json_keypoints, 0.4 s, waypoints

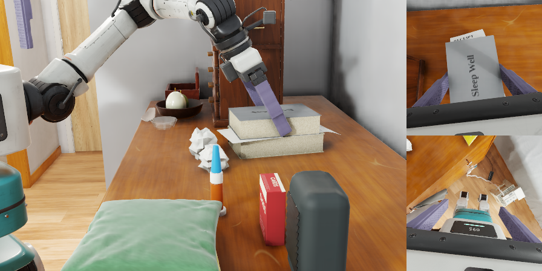R 304 24 251, 0 0 -100, 0 -100 0, 128. L 469 525 58, 28 37 -89, 80 -61 0, 112. Camera 1002 -220 301, -68 68 -29, 71 70 -3
{"right": {"points": [304.4, 23.6, 371.1, 304.3, 97.6, 251.1, 304.2, -50.4, 251.1]}, "left": {"points": [434.8, 480.8, 164.5, 521.0, 484.9, 58.3, 416.2, 564.8, 58.0]}}

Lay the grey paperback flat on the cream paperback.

{"right": {"points": [304.1, 23.2, 371.2, 304.1, 97.2, 251.2, 303.9, -50.8, 251.2]}, "left": {"points": [433.4, 479.2, 167.4, 526.0, 478.4, 61.2, 408.5, 568.0, 60.9]}}
